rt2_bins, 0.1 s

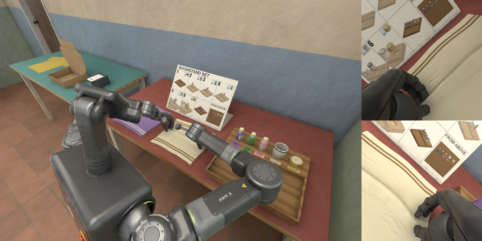R 530 -1 18, 0 0 -100, 97 23 0, 17, tips 15 38 124, 24 64 126, 6 76 125, -10 41 66, -22 39 60. L 500 229 18, 1 0 -100, -100 -2 -1, 7, tips 14 -38 125, 24 -63 125, 6 -55 126, -10 -40 66, -21 -39 60. Base. Camera 23 -363 707, 54 55 -64, 70 -72 -2

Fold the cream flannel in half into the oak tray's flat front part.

0 128 128 128 128 128 128 221 128 128 128 128 128 128 128 128 128 128 128 128 128 128 128 128 128 128 129 128 128 255 128 126 127 128 129 128 128 129 127 128 128 128 128 128 128 128 128 128
